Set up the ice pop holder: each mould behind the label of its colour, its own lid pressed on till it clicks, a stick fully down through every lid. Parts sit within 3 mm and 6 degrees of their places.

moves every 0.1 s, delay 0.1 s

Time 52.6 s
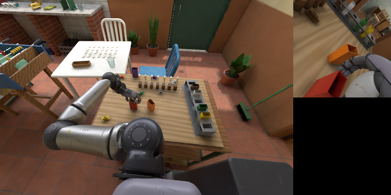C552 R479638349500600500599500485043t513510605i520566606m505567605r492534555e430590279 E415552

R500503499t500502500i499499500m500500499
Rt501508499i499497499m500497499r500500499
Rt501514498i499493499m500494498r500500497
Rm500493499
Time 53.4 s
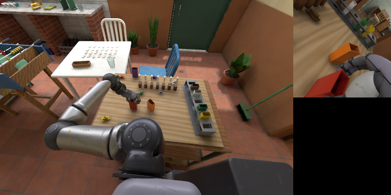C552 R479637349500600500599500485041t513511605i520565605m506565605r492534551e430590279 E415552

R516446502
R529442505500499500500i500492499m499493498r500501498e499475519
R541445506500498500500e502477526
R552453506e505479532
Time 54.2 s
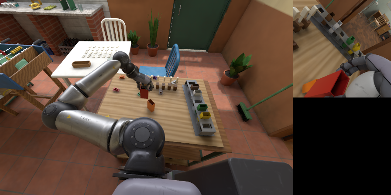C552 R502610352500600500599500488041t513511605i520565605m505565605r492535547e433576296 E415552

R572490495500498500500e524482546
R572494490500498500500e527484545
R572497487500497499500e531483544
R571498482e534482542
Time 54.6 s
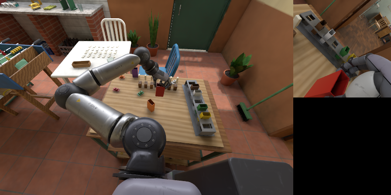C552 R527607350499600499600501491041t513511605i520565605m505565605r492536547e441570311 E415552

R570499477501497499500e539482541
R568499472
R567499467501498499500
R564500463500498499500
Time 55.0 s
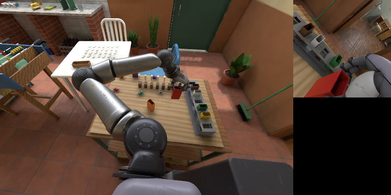C552 R546606344500600500600500494041t513511605i520565605m505565605r492536547e453564323 E415552

R561501458500498499500
R557504454500498499500
R554507450500498499500e558499527
R550511447500498499500
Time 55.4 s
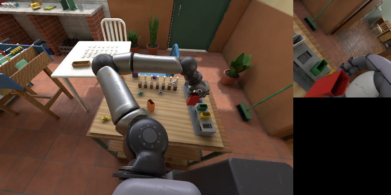C552 R567607330500600500600500496041t513511605i520565605m505565605r492536547e470560333 E415552

R546516446499498499500
R538523451499498499500
R530528458
R519530471
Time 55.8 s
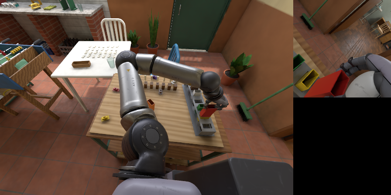C552 R579613316500600500600500498041t513511605i520565605m505565605r492536547e488564339 E415552

R510528482500499500500
R504520491
R500511495
hold
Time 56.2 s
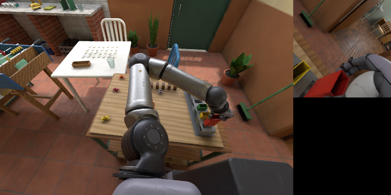C552 R583621310500600500600500499041t513511605i520565605m505565605r492536547e494566340 E415552

hold
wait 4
R498499500
hold
hold
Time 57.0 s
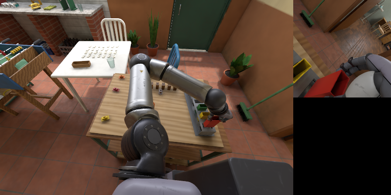C552 R583621310500600500600500499041t513511605i520565605m505565605r492536547e493566340 E415552

hold
hold
R500502500
R500505501500501499500
R500509501
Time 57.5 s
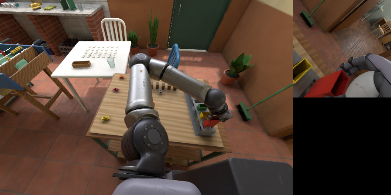C552 R583622311500600500600500499041t513511605i520565605m505565605r492536547e493566340 E415552

R500511501
R499515500
R499519500
R499524499
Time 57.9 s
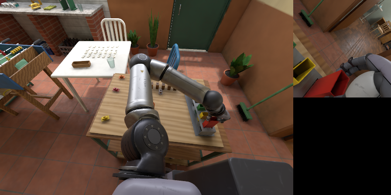C552 R583627311501600499600499498041t513511605i520565605m505565605r492536547e494567340 E415552

R499527499
R499526499
R499522499
R499516499
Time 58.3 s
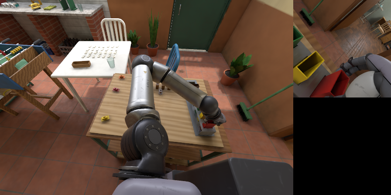C552 R583635311501600499600499498041t513511605i520565605m505565605r492536547e496568340 E415552

R499510499
hold
hold
hold
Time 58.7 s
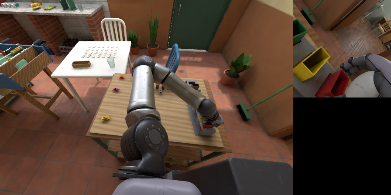C552 R583637311501600499600499498042t513511605i520565605m505566605r492536547e497569340 E415552

hold
Rt500508499i499496499m500497499
Rt500499500i500499500m500499500
R499498499t500498500i500501500m500501500
R499496499t500498500i500503500m500503500
R498486499t500497500i500504500m500504500
R496475502500501500500t500495500i500507500m500507500r500499502
R487467513500504500500t500496500m500505500r500499504
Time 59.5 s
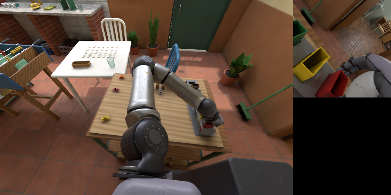C552 R583635311501600499600499498049t512508605i520569605m505569605r492535547e496568340 E415552

R475466527500509501500t500498500r500500505
R463471539500514500500r500499505
R454478545500518500500m500501500r500499504
R448484546500521499500r500499503
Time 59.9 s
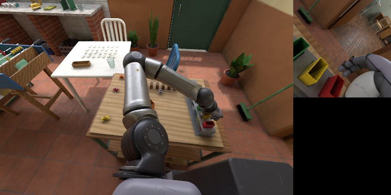C552 R575626319499600499599501488056t512505605i520573605m505573605r492534553e480560337 E415552

R444488544500522499500
R440491539500523499500
R437494534500524499500
R435496529500525499500
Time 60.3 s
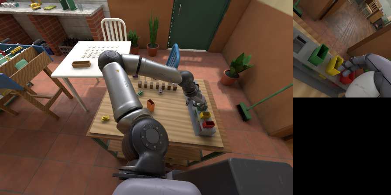C552 R558623334499600500594501466057t512505605i520574605m505574605r492534555e462561329 E415552

R433497525499525499500
R431498521499525500500
R429500517500524500500
R428503513500524500500
